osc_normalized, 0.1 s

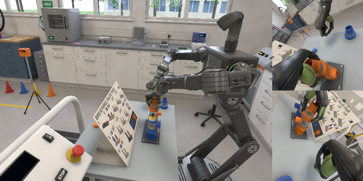R 424 -139 109, 1 0 -100, 77 64 0, 0, tips 17 42 103, 19 52 105, 6 45 61, -10 43 55, -22 42 50. L 453 52 142, 0 1 -100, -50 87 1, 50, tips 16 -14 124, 24 -79 125, 6 -78 125, -9 -41 58, -21 -40 52. Base. Camera 648 983 692, -8 -90 -43, -100 8 3

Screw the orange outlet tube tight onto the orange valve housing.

[0.000, 0.000, 0.000, 0.000, 0.000, 0.000, 0.99, -0.006, -0.026, 0.012, -0.006, 0.026, 0.012, 0.000, 0.006, 0.001, 0.001, 0.003, -0.006, -0.003, 0.005, -0.006, 0.005, 0.001, 0.000, -0.002, 0.002, -0.169, 0.27, 0.000, 0.000, 0.000, 0.000, 0.000, 0.000, 0.000, 0.000, 0.000, -0.006, -0.004, -0.005, 0.000, 0.000, 0.000, 0.000, 0.000, 0.000]
